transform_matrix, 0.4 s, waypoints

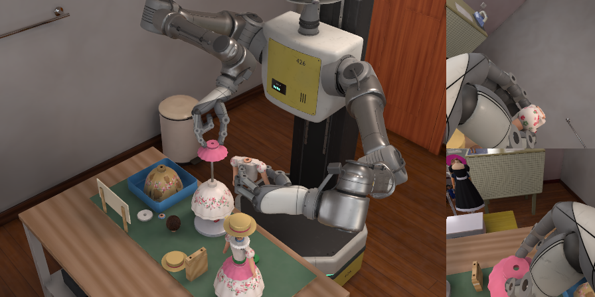R 603 114 315, 31 49 -82, 86 -52 1, 16, tips 15 29 134, 17 74 135, 7 49 67, -12 46 60. L 723 362 425, -30 -95 -7, -95 30 -1, 24, tips 15 -28 134, 26 -68 135, 7 -70 135, -11 -47 60. Base. Camera 1463 1016 1239, -56 -56 -61, -70 71 -1
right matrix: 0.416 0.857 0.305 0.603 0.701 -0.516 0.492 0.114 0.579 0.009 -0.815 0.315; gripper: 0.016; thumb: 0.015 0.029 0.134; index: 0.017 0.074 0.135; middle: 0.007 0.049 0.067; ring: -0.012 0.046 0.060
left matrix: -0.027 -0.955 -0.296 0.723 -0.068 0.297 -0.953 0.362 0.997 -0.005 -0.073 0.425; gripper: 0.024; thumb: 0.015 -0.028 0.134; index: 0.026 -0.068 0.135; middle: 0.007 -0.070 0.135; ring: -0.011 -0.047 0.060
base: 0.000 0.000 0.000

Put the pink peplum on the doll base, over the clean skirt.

right matrix: 0.426 0.852 0.304 0.601 0.702 -0.523 0.484 0.109 0.571 0.007 -0.821 0.236; gripper: 0.000; thumb: 0.018 0.050 0.128; index: 0.020 0.053 0.129; middle: 0.007 0.048 0.068; ring: -0.011 0.046 0.060
left matrix: -0.026 -0.955 -0.295 0.724 -0.067 0.296 -0.953 0.363 0.997 -0.005 -0.071 0.424; gripper: 0.009; thumb: 0.008 -0.046 0.129; index: 0.025 -0.064 0.134; middle: 0.007 -0.058 0.130; ring: -0.011 -0.046 0.060
